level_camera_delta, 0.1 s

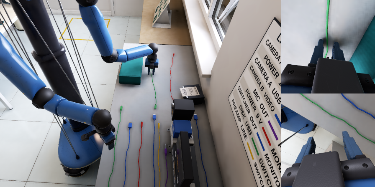R -160 840 418, -5 100 7, 63 9 -77, 67. L 89 963 1053, 0 100 0, -100 0 6, 24. Base. Camera 1720, 1 75 66, 100 -1 0

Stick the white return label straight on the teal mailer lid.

R500500500 L503476500501499500504 B500500500
